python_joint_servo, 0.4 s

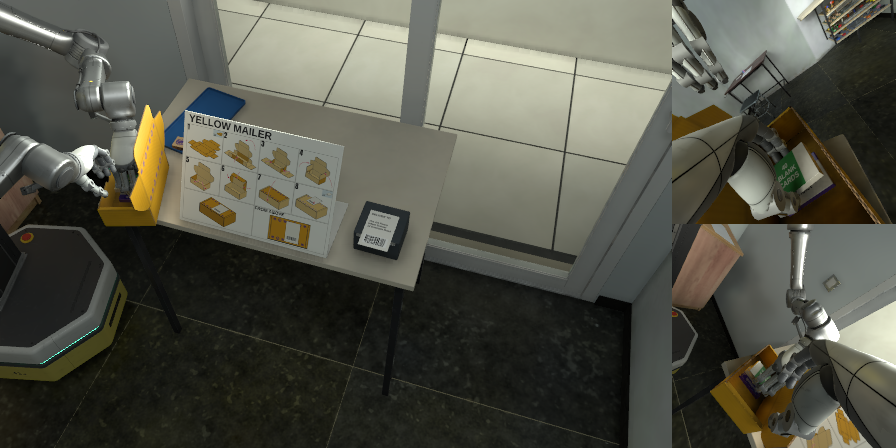R joints 50 64 -48 124 98 -56 -48, 548 -143 993, 24 15 -96, -24 97 9, 44, tips 14 20 134, 25 81 136, 7 81 136, -11 82 132. L joints 38 28 -50 111 56 -70 -18, 546 -13 850, 9 0 -100, -7 100 -1, 49, tips 13 -17 134, 25 -81 135, 7 -82 135, -12 -80 131. Torso joints 752. Base. Camera 1190 -1081 2090, -5 61 -79, 100 7 -1
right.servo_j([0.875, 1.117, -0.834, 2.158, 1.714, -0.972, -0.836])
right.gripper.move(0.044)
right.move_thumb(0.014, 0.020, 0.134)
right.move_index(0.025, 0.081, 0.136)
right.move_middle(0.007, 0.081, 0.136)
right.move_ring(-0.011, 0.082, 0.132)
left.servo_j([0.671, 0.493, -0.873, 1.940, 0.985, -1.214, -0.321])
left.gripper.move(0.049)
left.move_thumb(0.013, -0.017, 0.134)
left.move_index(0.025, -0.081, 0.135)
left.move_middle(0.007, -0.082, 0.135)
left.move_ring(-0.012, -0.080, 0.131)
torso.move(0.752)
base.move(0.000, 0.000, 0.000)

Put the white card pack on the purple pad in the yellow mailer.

right.servo_j([0.875, 1.116, -0.835, 2.156, 1.715, -0.973, -0.837])
right.move_thumb(0.014, 0.020, 0.135)
right.move_middle(0.007, 0.080, 0.136)
left.servo_j([0.640, 0.482, -0.896, 1.892, 0.960, -1.163, -0.363])
left.gripper.move(0.034)
left.move_thumb(0.014, -0.035, 0.131)
left.move_index(0.024, -0.072, 0.134)
left.move_middle(0.007, -0.075, 0.134)
left.move_ring(-0.011, -0.078, 0.131)
